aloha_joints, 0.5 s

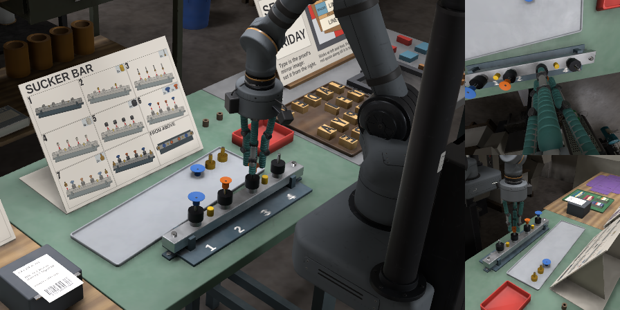R joints 52 -63 21 127 -10 37 -31, 439 -69 120, 0 -1 -100, 55 -84 1, 24. Torso joints 822. Camera -469 1064 1046, 55 -64 -53, -74 -67 5
[0.903, -1.100, 0.372, 2.219, -0.178, 0.641, -0.534, 0.19, 0.822]

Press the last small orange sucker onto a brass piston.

[0.902, -1.097, 0.357, 2.220, -0.178, 0.660, -0.546, 0.12, 0.822]
